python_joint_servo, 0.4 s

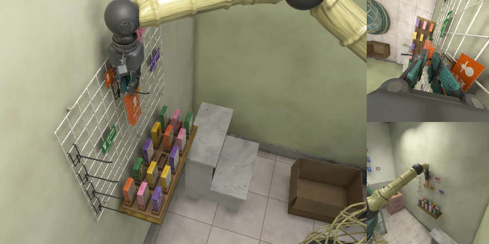R joints 125 19 46 57 132 84 127, 957 -206 581, 5 -1 -100, 97 -23 5, 14. Torso joints 783. Base. Camera 740 496 1301, 5 -62 -78, -100 -8 0
arm.servo_j([2.184, 0.335, 0.810, 0.995, 2.300, 1.468, 2.213])
arm.gripper.move(0.014)
torso.move(0.783)
base.move(0.000, 0.000, 0.000)

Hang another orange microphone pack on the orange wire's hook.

arm.servo_j([2.246, 0.344, 0.810, 1.054, 2.299, 1.491, 2.248])
